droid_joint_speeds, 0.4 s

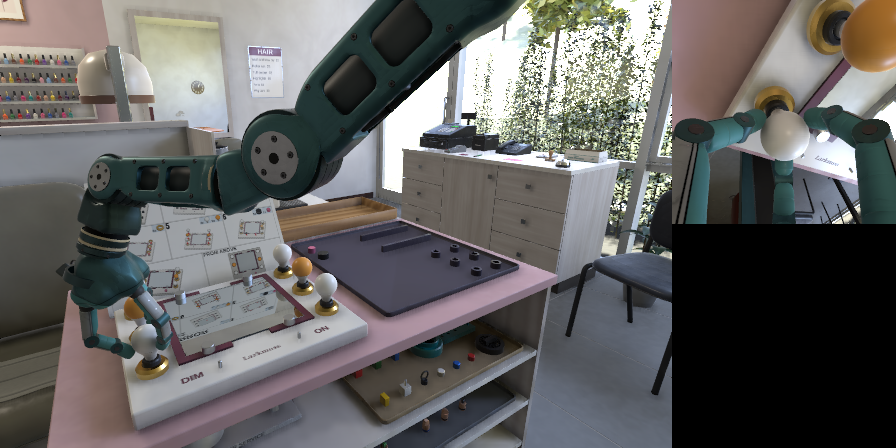R joints -18 41 47 22 -75 118, 567 165 88, -6 -25 -97, -23 -94 26, 41, tips 0 -27 152, 26 15 153, -26 15 153. Torso joints 837. Base. Camera 21 375 427, 60 -74 -30, -78 -62 -2

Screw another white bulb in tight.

[0.01, 0.05, -0.08, 0.13, -0.50, -1.21, 0.64, 0.000, -0.019, 0.000, 0.013, 0.007, -0.002, -0.016, 0.008, -0.001, 0.000, 0.000, 0.000, 0.000]
